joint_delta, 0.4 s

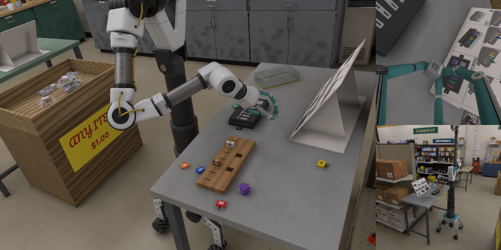R joints 7 37 -36 128 40 -62 39, 482 -34 967, 38 59 -71, 88 2 48, 20, tips 0 -29 199, 4 7 200, -10 6 200. Torso joints 532. Base. Camera 834 -1005 1636, -52 65 -55, 83 54 -15

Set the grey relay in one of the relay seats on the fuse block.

R559393453459650368669485t500516496i496488497m506495497
